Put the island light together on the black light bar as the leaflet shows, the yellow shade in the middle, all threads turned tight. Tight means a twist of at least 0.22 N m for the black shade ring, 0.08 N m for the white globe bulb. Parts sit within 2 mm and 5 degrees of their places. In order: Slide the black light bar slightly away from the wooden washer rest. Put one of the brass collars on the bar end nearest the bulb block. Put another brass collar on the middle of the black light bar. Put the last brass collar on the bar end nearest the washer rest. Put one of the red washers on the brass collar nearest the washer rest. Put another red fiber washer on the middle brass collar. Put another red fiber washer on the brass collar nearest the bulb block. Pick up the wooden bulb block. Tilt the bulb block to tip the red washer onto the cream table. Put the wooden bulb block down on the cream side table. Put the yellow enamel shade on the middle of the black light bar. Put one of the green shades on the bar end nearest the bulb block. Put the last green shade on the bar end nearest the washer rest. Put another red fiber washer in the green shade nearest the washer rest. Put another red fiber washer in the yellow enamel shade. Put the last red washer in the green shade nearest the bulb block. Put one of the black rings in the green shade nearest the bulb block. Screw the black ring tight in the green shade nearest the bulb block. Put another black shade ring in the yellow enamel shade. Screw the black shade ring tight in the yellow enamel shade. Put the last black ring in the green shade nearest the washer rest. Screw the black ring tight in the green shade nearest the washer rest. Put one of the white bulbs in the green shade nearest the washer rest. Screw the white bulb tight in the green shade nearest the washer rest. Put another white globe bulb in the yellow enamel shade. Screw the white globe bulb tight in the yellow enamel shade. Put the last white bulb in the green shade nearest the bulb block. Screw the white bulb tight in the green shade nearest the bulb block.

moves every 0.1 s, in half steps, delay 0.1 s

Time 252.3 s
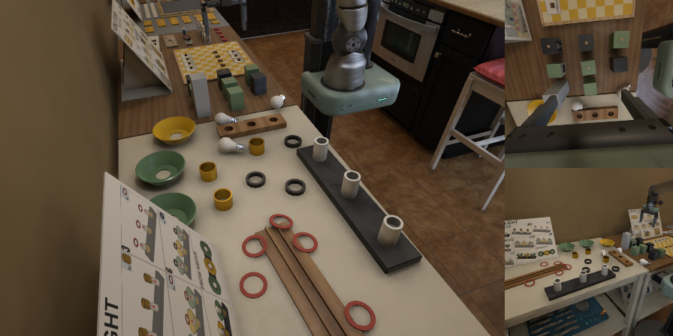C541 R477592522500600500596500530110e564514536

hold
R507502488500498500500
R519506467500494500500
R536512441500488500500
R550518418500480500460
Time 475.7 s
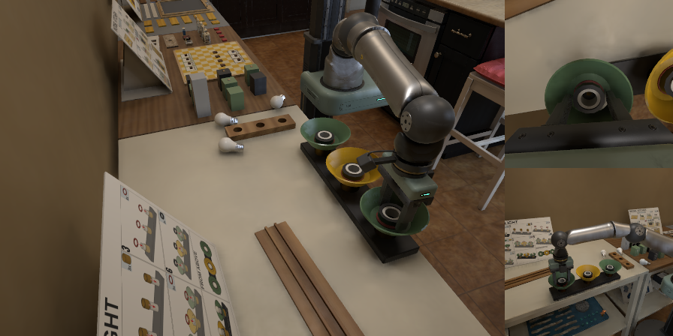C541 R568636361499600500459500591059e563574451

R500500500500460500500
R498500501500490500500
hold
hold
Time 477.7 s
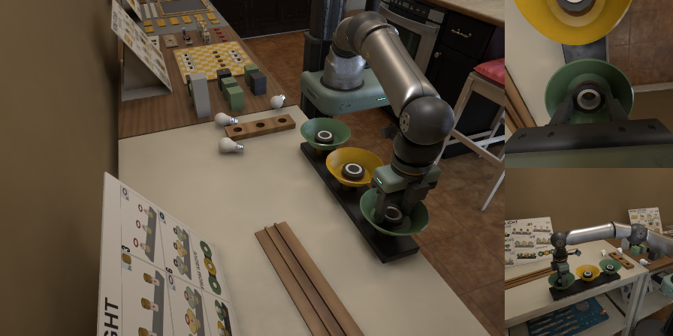C541 R568636361500600501600500506052e568573450

R499500498501612502500
R499500498501612502500
R499500498501612502500
R498500499501614502500
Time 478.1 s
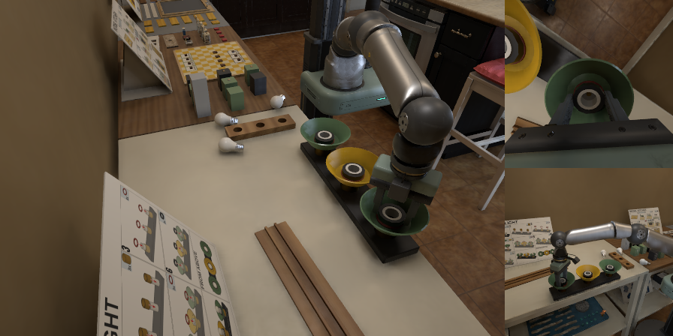C541 R568636361501600501569500428052e569572450

R498500499501612502500
R498500499501612504500
R498500501501612504500
R498500501501612502500
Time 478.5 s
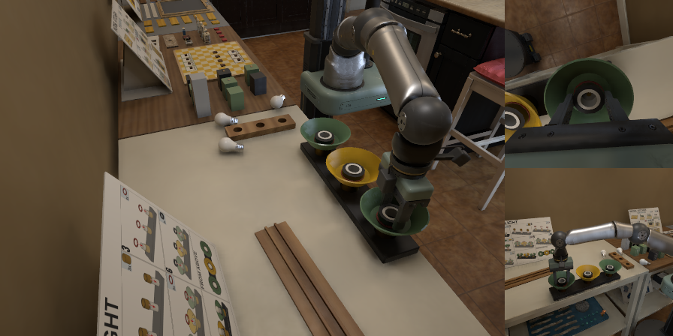C541 R568636361501600500489500401052e571571451

R498500501502612501500
R498500501502612501500
R500500500502614501500
R500500500502614501500e506506498
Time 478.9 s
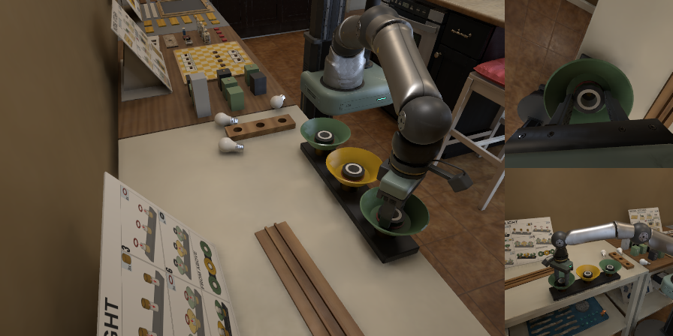C541 R568636361501600500417500445052e574570451

R500500500502586501500
R498500501500540500500
hold
hold
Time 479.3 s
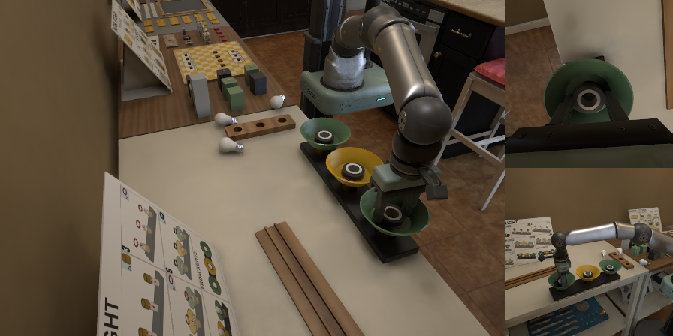C541 R568636361500600500402500481052e575570451

R500500500500500500510
R500500500500500500508
hold
hold
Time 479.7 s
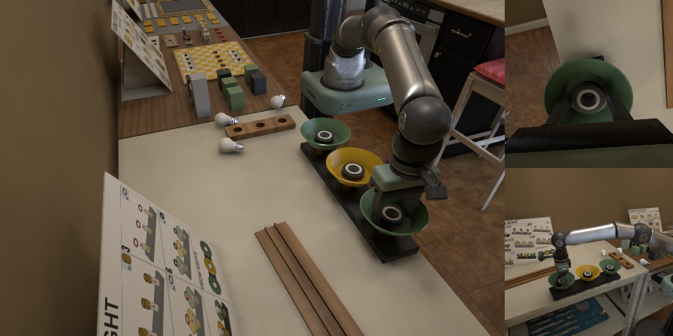C541 R568636361500600500402500482060e575570451

R500500500500490500500
R500500500500450500500
R500500500500408500500
R500500500500392500500
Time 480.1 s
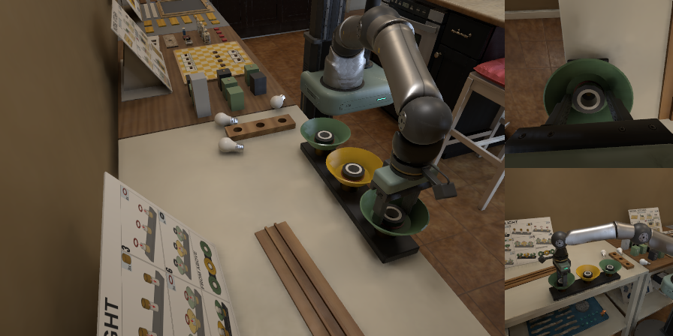C541 R568636361500600500415500447060e574570451

R498500501500388500500
R498500499502388499500
R499500498502388499500
R502502499500388500500
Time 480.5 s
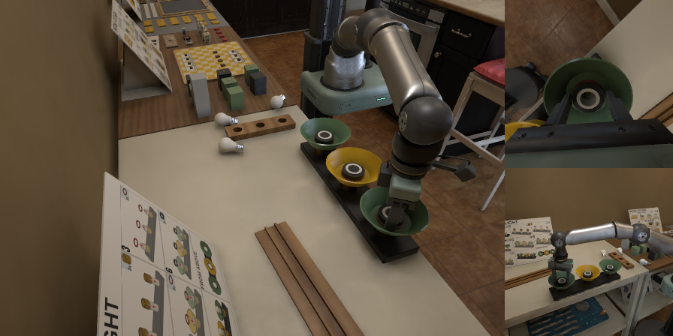C541 R568636360500600501486501401060e572572450

R500500500499386498500
R500500500499386498500
R500500500500388500500
R500498500500388500500
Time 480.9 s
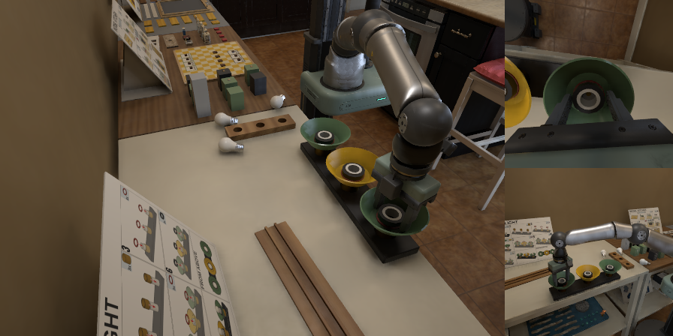C541 R568636360500600501567500426060e570572450

R500500500502388499500
R500500500500388500500e485506498
R502500499500388500500
R500502500500388500500
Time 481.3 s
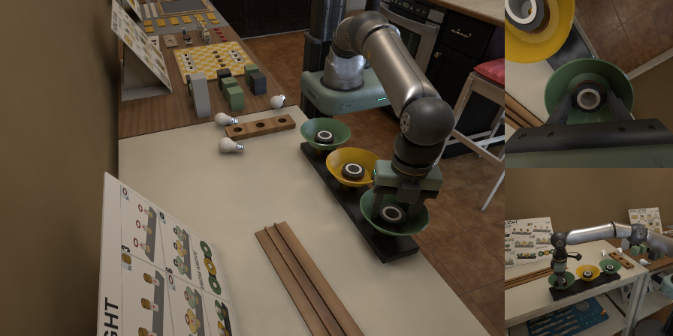C541 R568636360499600501600500504060e567573450

R502502501500388500500
R501500502500388500500
R500500500502388499500
R500500500502388499500
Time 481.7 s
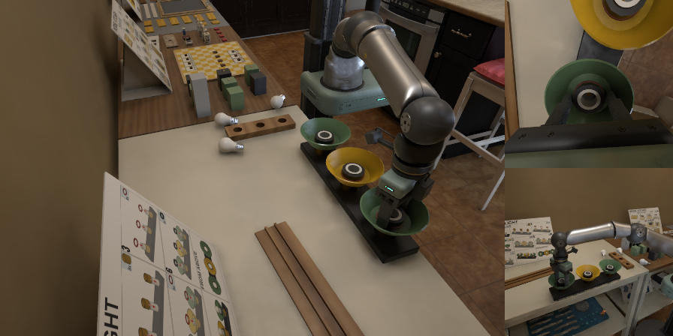C541 R568636360499600501562500579060e565574450

R500500500499388498500
R500498500499388498500
R500500500500388500500
R501502502500386500500e484504501
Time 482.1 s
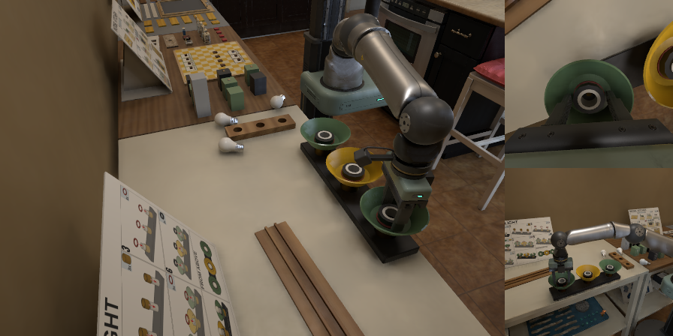C541 R568636361500600500479499598060e564574451

R501500502500396500500
R500500500500436500500
hold
R500500500499498498500
